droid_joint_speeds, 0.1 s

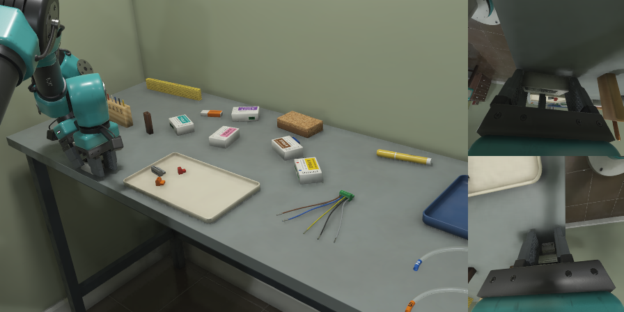R joints -37 68 83 -24 44 -30, 611 181 800, 0 -1 -100, -100 7 0, 29. L joints 7 49 92 14 43 -111, 633 250 803, -3 -50 -87, 100 -6 1, 74. Camera -93 -788 1405, 69 56 -46, 59 -80 -8

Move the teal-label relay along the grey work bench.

[0.01, -0.03, 0.03, 0.00, 0.00, 0.00, 0.63, 0.00, 0.00, 0.00, 0.01, 0.01, -0.01, 0.32]
